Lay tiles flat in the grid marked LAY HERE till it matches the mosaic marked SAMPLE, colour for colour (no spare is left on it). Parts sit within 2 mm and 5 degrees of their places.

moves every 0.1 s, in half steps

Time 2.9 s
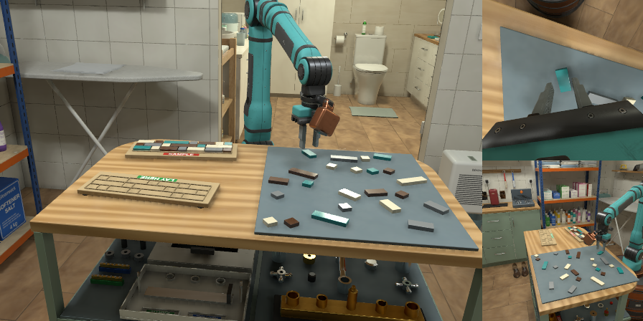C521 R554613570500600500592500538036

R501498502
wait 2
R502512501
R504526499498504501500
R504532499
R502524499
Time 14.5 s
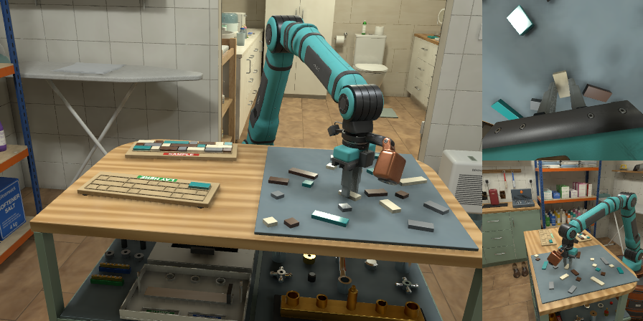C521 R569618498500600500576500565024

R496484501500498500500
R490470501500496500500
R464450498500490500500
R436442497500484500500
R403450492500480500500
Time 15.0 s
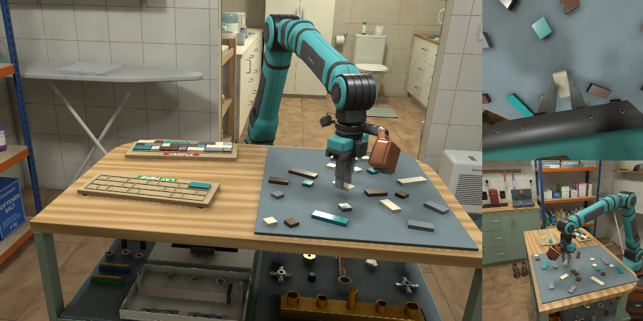C521 R563610497500600500572500570024

R384468491500478500500
R372486491500476500500
R369494490500476500500
R367496490501476502500
R367498490501478502500
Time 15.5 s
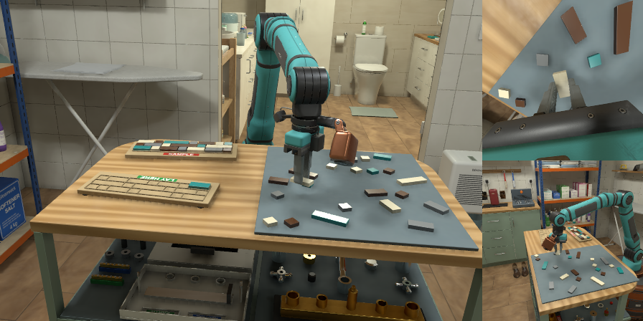C521 R535608495500600500558499581024

R367498490501478502500
R369498490500478500500
R369496490498476501500
R369496490498476501500
R370496492499476502500
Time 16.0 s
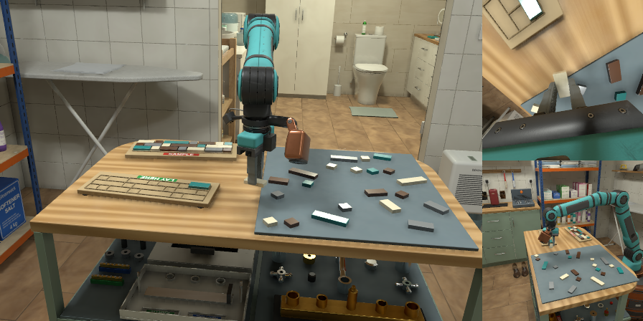C521 R507608492501600500543500590024

R370496492501478502500
R370498492501478502500
R372500491500478500500
R380508491500478500500
R397516492500478500500
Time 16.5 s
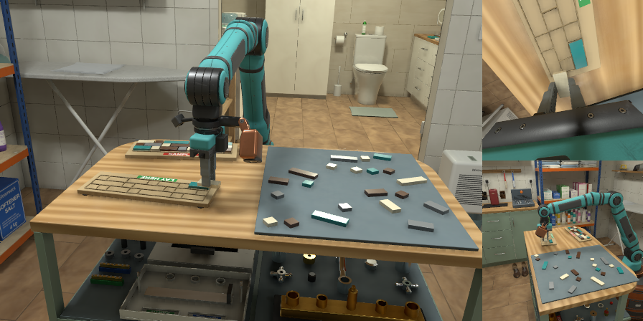C521 R479609490501600500527500596024

R427520495501482502500
R460520498499486502500
R486514502
hold
hold
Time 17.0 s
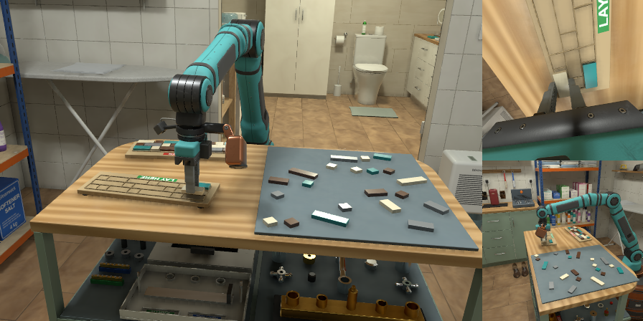C521 R472613490500600500520500598024

R501496502500500500500
hold
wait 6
R503496503
hold
hold
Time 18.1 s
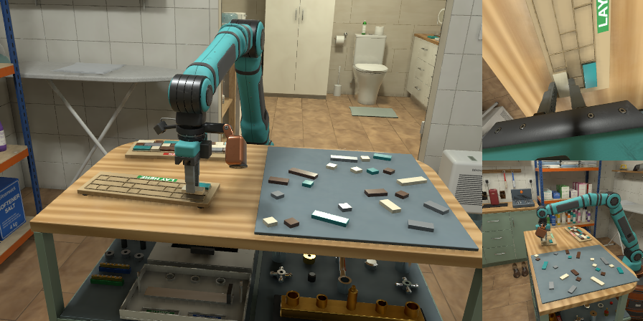C521 R472613490500600500520500598024

R502496501
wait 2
R501504502
R501514504
R501520504
R501518502
hold
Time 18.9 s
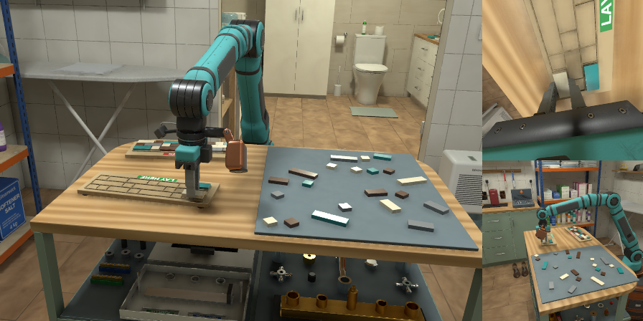C521 R472615490500600500520500598024

R501502502
hold
hold
R501496504500500500512
hold
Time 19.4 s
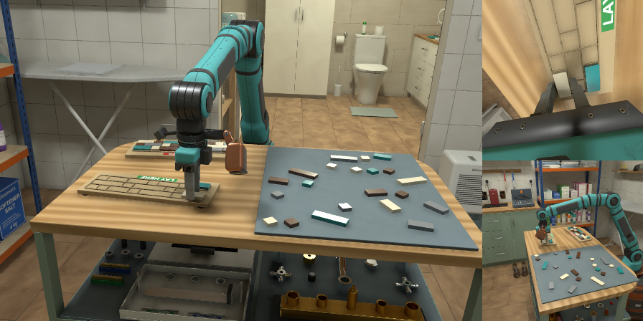C521 R472616490500600500520500598036

hold
R501498502
R502496501
R504484499500498500500
R511470496500494500500
R534456481500484500500
R561450467500472500500
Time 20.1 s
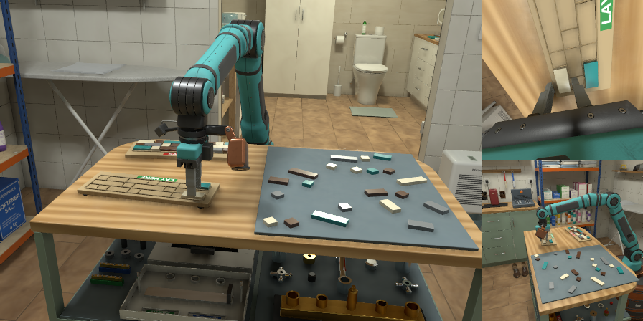C521 R473613489500600500516500599036

R587460448500464500500
R603474439500460500500
R610490435500460500500
R614496434500460500500
R614498436500460500500
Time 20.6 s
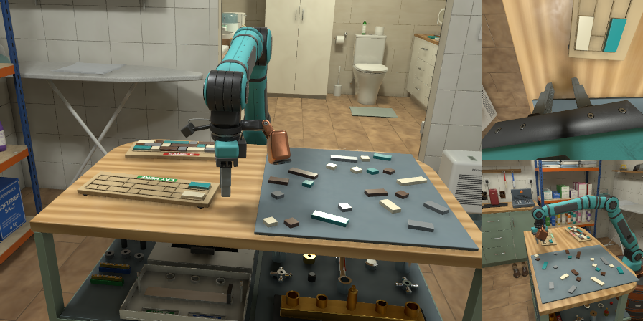C521 R494608476500600501488499599036

R612500436499460498500
R605510439499460498500
R592518447499462498500
R566526463498470501500
R540524479498478501500
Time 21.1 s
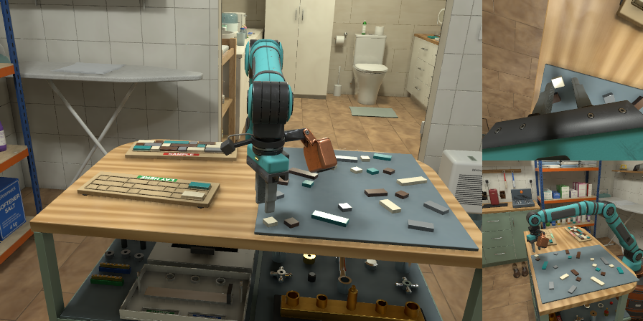C521 R515611463500600501460499592036

R517516493
hold
hold
hold
hold
R501508502
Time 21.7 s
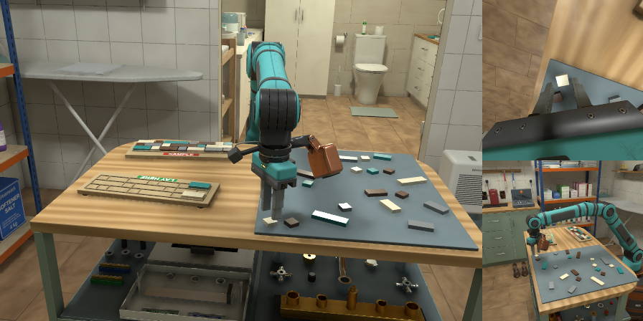C521 R517613462500600500456500590036

R501520502500502500500
R501526502
R501520502500502500500
R501510504
hold
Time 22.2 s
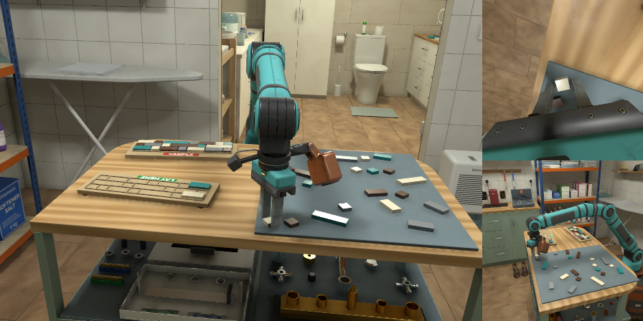C521 R517618462500600500457500590036

hold
R501496502500500500464
hold
hold
hold
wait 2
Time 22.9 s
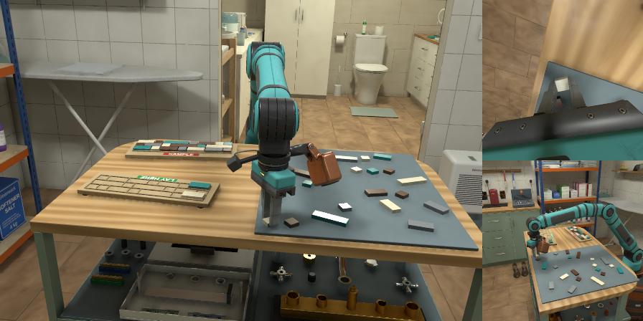C521 R517618462500600500457500590024

R501484504500502500500
R494470508500504500500
R476450524500512500500
R452442542500520500500
R430448559498526501500
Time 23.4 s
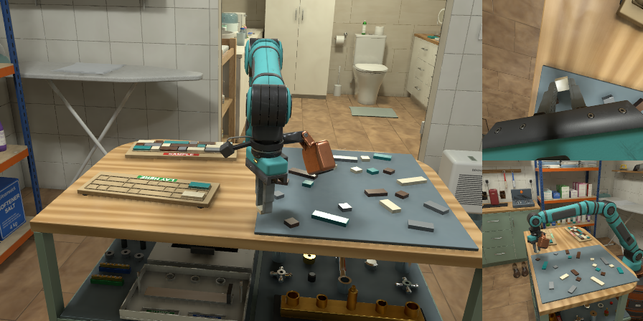C521 R512611466500600500464500593024

R419466571500528500500
R414484574500528500500
R412494575500528500500
R410496576501528502500
R411496577501528502500
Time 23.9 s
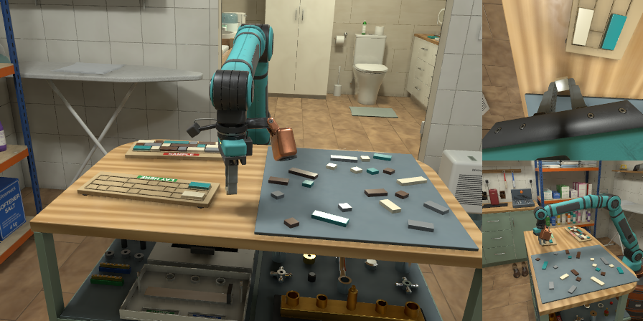C521 R493608482500600500484500599024

R411496577500528500500
R413496577500528500500
R411496577500528500500
R412500575501528502500
R416508574501528502500
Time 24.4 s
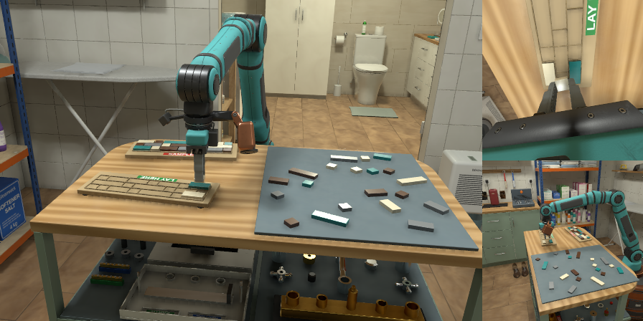C521 R474608498500600500505500600024

R424516567501528502500
R446520548500524500500
R469520528500516500500
R489512512500510500500
R497504505
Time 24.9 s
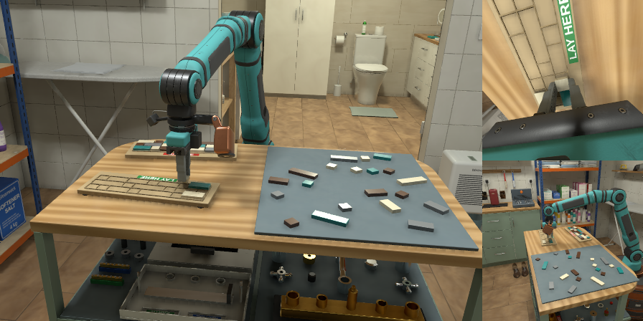C521 R465613505500600500520500598024

hold
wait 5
R501506502
R501514502
R501520502
R501518504
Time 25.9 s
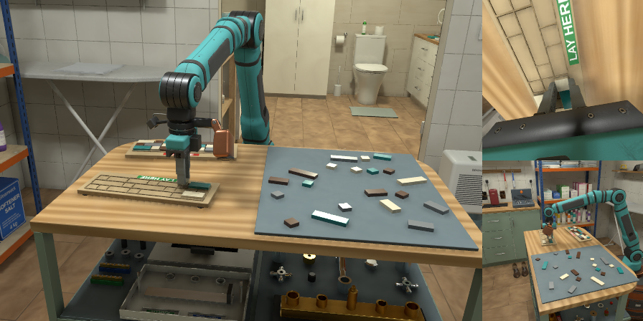C521 R464615506500600500520500598024

hold
hold
hold
R502496501500498500512
hold
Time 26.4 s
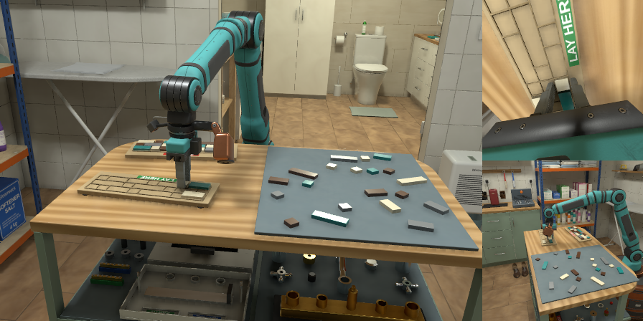C521 R464616506500600500519500598036

hold
R501498502
R501496502
R502484499
R511470495498496501500
R533456479498486501500
R560452463500476500500
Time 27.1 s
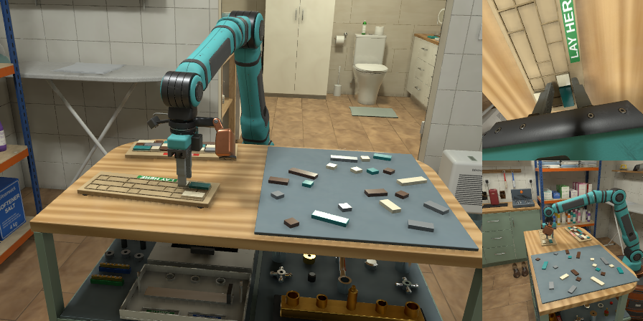C521 R466613504500600500517500599036

R587460444500470500500
R601476434500468500500
R612488428500468500500
R613494426500466500500
R613496426500466500500
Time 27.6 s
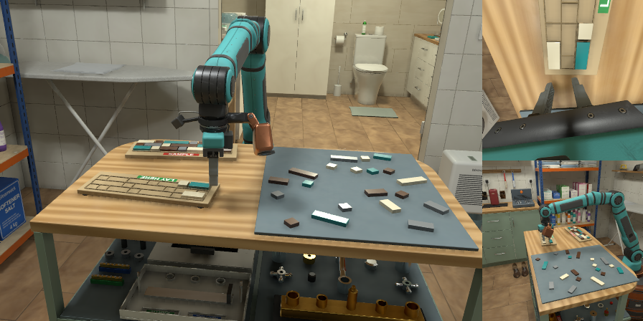C521 R487608490500600500493500600036

R613498426500466500500
R613498426500468500500
R613498426499468498500
R613500426499468498500
R612502428499468498500
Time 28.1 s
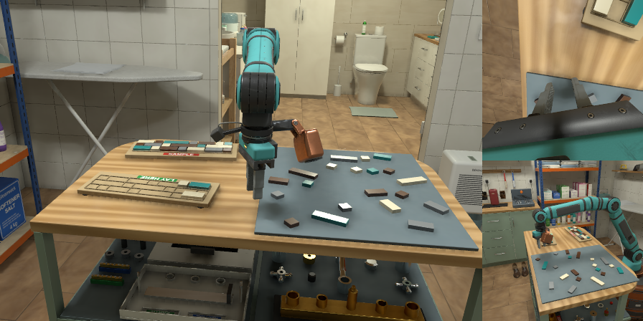C521 R511608473500600501469499595036

R605510432498466501500
R593518440498468501500
R565524459500474500500
R537524478499482498500
R517516493499490498500
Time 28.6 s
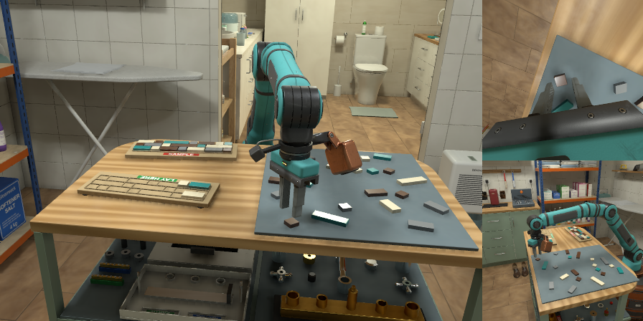C521 R528612461500600501449499586036

R506506500
R502500501500498500500
hold
hold
R501508502
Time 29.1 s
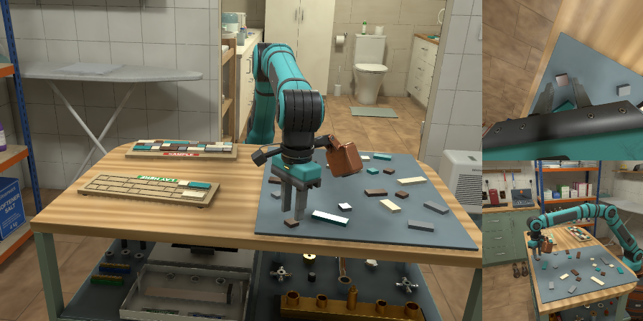C521 R529613461500600500447500585036

R501520502
R501526502
R501520502
R501510504
hold
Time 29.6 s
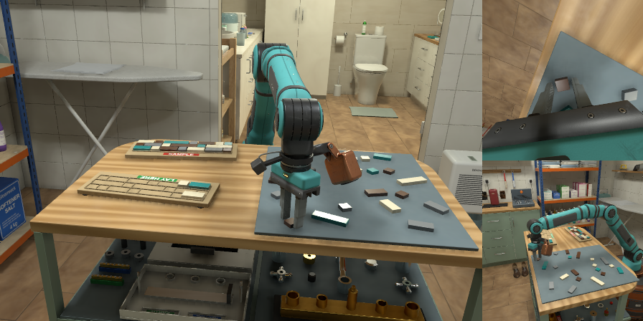C521 R529618461500600500447500585036

hold
R502496501500500500464
hold
hold
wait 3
R499484502498502501500
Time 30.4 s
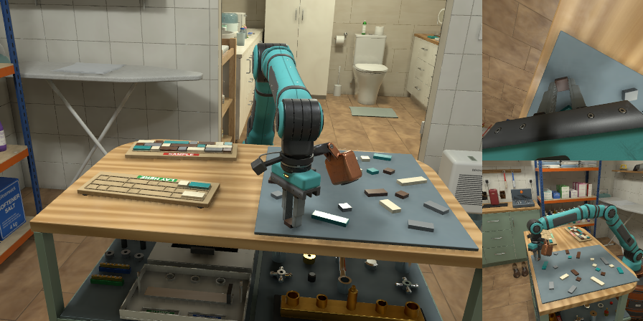C521 R529618461500600501447500585024

R492468507498506501500
R470450518498514501500
R444442528500524500500
R414450541500530500500
R396466549500532500500
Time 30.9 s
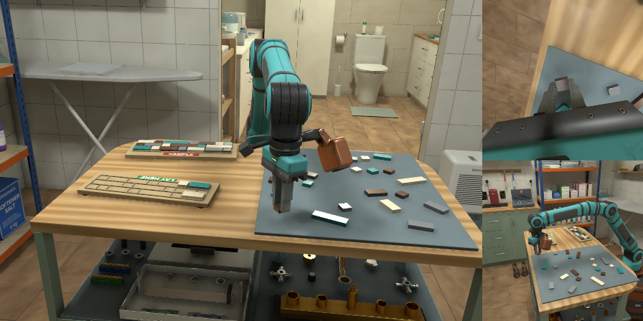C521 R521609465500600500458500591024

R387484553500532500500
R383492557501532502500
R383496557501534502500
R383496557501534502500
R383496555500534500500
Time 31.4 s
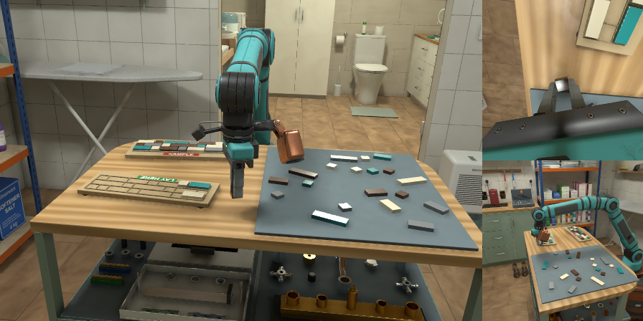C521 R496608476500600500481500598024

R383496555500532500500
R383498555500532500500
R385500556501532502500
R394506551501534502500
R407516545501532502500
